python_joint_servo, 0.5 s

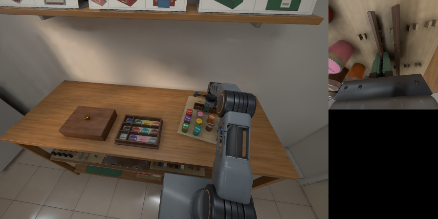R joints 5 53 71 0 55 -83, 632 -48 917, 1 0 -100, 98 -20 1, 4. Torso joints 543. Base. Camera 18 176 1569, 66 8 -75, 13 -99 0
arm.servo_j([0.085, 0.933, 1.237, 0.001, 0.958, -1.450])
arm.gripper.move(0.004)
torso.move(0.543)
base.move(0.000, 0.000, 0.000)

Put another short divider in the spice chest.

arm.servo_j([0.072, 0.854, 1.259, 0.000, 1.013, -1.437])
arm.gripper.move(0.000)
